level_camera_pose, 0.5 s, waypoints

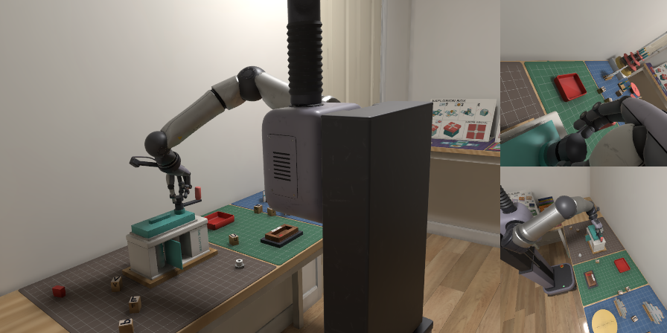R -230 357 1148, -1 100 0, 36 1 93, 38, tips 12 14 104, 20 64 105, 5 64 105, -8 33 55. Base. Camera 552, -1 23 97, 100 5 0
R443589537499600500536501593038t500500500i500500500m500500500r500500500 B500500500

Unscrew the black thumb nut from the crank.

R443589536500600500581500558037
